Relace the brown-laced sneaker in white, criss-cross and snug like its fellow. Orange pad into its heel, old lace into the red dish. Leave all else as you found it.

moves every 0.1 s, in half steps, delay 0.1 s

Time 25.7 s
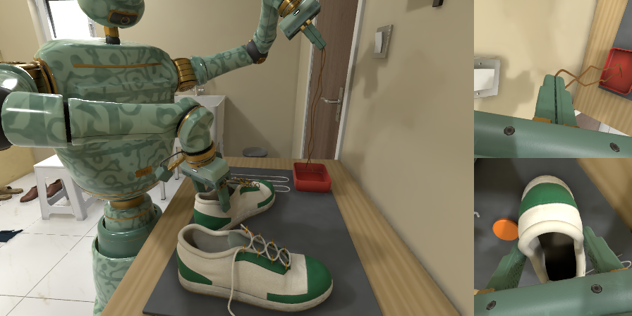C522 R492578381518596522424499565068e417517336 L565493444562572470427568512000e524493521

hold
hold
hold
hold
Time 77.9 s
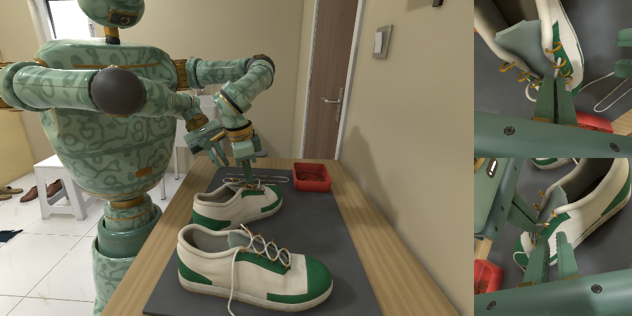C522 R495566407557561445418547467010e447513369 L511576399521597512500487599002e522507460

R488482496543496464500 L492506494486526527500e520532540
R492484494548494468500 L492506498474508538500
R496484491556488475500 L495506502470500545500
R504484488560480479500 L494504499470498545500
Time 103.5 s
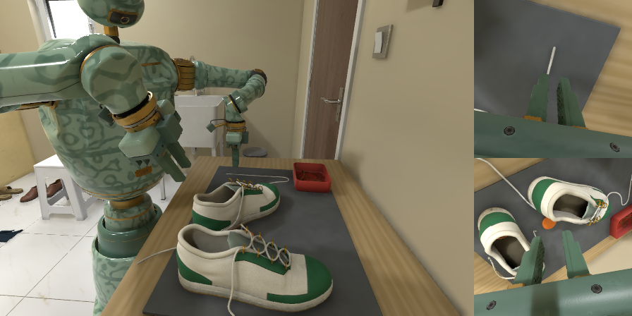C522 R480549361536586535517457588024e389508325 L502589458500600500515500599013e524521526

L502534496500502500500
L502538496
L500530496500502500500
L499524497
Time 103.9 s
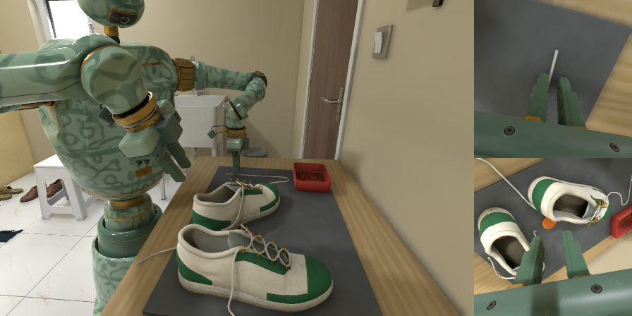C522 R480549360536586535517457588024e389508325 L502595457500600501516499599013e524523525

L500518500
hold
L500506500501500498488
hold
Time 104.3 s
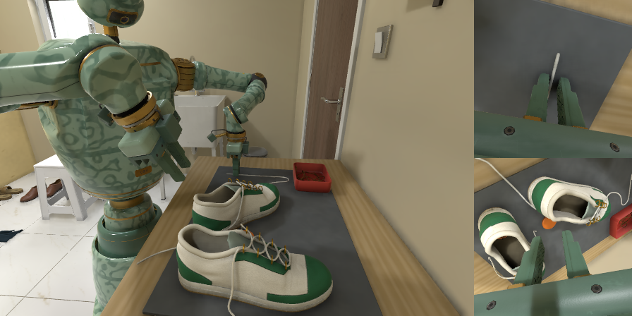C522 R480549361537586535517457588024e389508325 L502598457500600500516500599011e525525524

L499506502500500500500
L500506504
hold
hold
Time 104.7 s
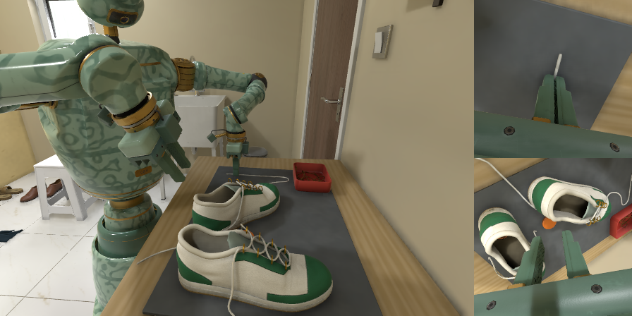C522 R480549360537586535517457588024e389508325 L502598457500600500516500599001e525525524

R513506514499504497487 L511474497
R527512527500506496500 L523442490500498500500
R534514535501508494500 L536422478496486498500
R534514535501508494500 L543420468494468499500
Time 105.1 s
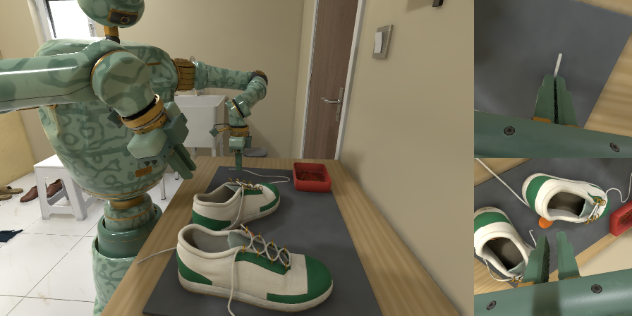C522 R484551365540585534519456588011e392509326 L506588455500600500512500599001e525521524

R532514534501508494500 L551422457491442500500
R532514534504506493500 L560424450487422500500
R532514534504506493500 L566424446485412499500
R533514533502508492500 L566422446485412499500
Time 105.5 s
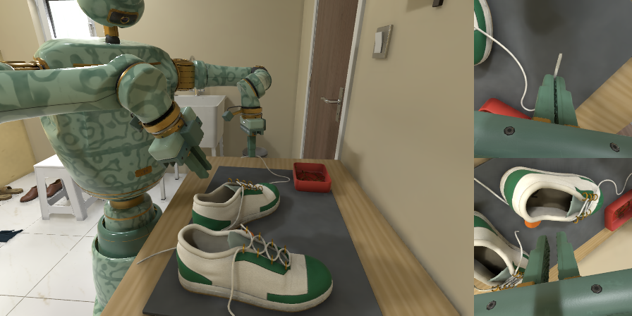C522 R491554372545583534522453586011e398511327 L519573445503600492463508592001e526517521

R532514534501508494500 L566422446486412497500
R532514534501508494500 L566428446486414497500
R532514534504508493500 L551454445488428501500
R532514534504508493500 L531486444491448504500
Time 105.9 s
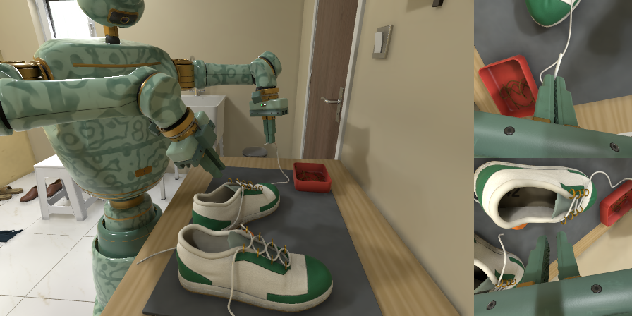C522 R498557379551580532524451584011e404514330 L532559433510599487417516554001e529514513

R533514533504508493500e532504512 L507526443498476508500
R533514533501508494500e531504514 L488556440502498510500
R532514534501508494500e533510515 L477574439504508513500
R532512534504508493500e530512516 L476576442504510513500
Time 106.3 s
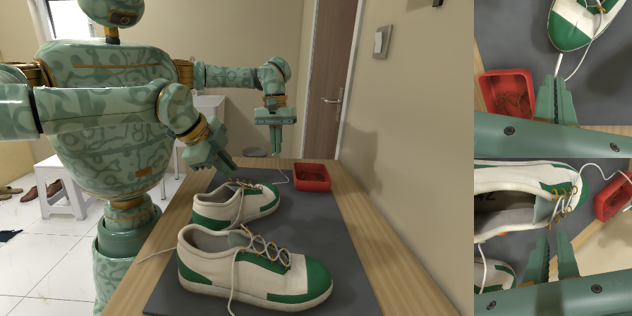C522 R505560386556577531527448581011e411515333 L531568421504599489412509547001e531519500

R532516534504508493500e531516518 L476570450503508513500
R532512534504508493500 L480558456502508510500
R531512536504508493500 L480546469501506507500
R528514533503508495500 L481532481501506503500
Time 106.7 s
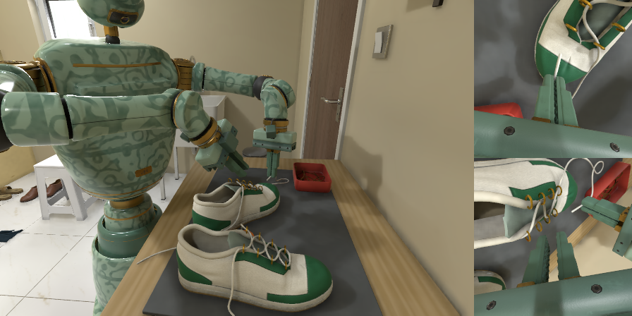C522 R511563393560574530528445579011e416517336 L527580412496600491414501551001e530525491

R519508521 L487516491
R507500508499502497500 L495504497500502500500
hold
hold
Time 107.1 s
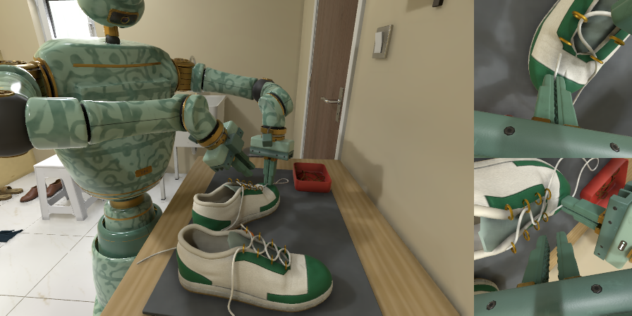C522 R514564396563573528530444578011e420520339 L525583410495600492415500553001e529527488

L500500500
hold
hold
hold
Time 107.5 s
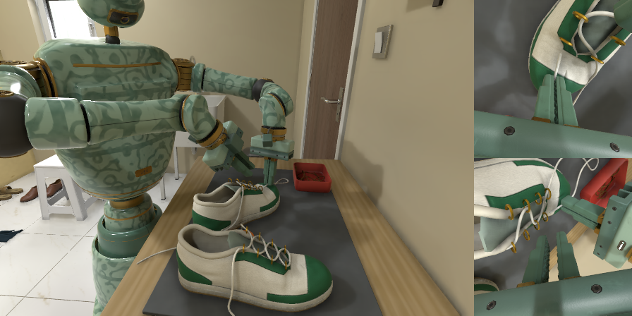C522 R514564396563573528529444578011e420520338 L525583410495600491415500553001e529527488

hold
hold
R502508501505490489500 L494498495
R504514500511482479500 L489498490
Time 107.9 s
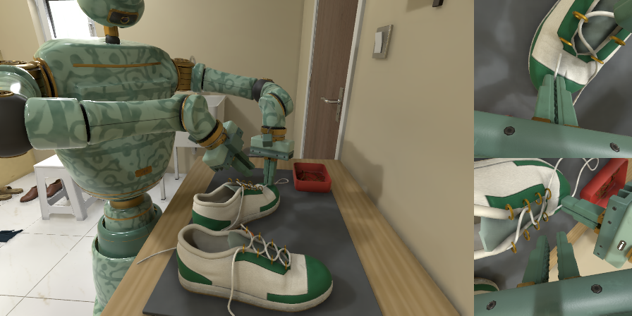C522 R514565397564571531526442577011e419521338 L525583410495599491415500553001e529527488

R504512497507484481500 L489500490
hold
hold
hold
